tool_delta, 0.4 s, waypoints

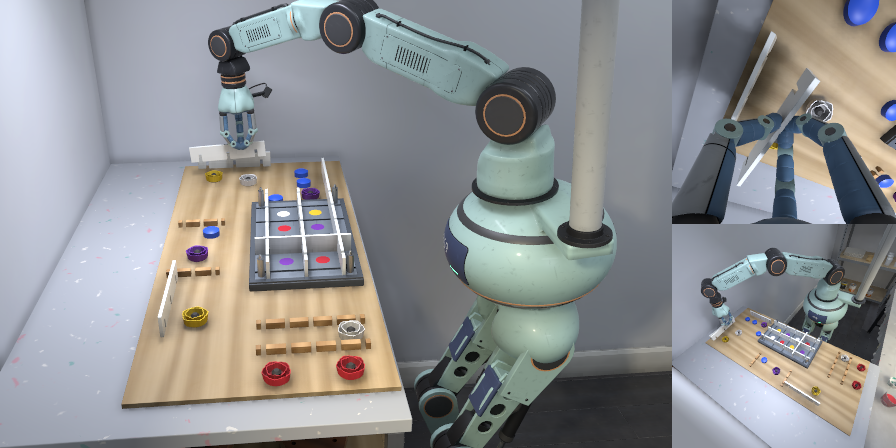R -238 592 1619, 5 100 1, 11 0 -99, 0, tips 0 -10 145, 4 5 145, -5 5 144. Base. Camera 685, 0 45 89, 100 0 0

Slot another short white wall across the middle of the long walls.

R536583468499499499555t500538467i462475447m539475448 B500500500
